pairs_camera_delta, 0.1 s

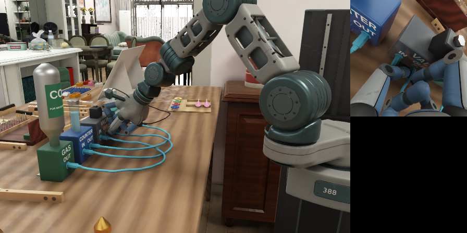R -202 51 996, -61 66 44, 35 -27 90, 8, tips 0 -9 157, 21 0 125, 0 18 161, 24 0 98. Base. Camera 380, 0 -96 -29

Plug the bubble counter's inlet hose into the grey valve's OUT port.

position x=+0 y=+0 z=+0 grip=-2 thumb thumb_x=+0 thumb_y=-4 thumb_z=+0 index index_x=+0 index_y=+0 index_z=+0 middle middle_x=+0 middle_y=+4 middle_z=+0 ring ring_x=+0 ring_y=+0 ring_z=-1 | base forward=+0 left=+0 turn_left=+0.0
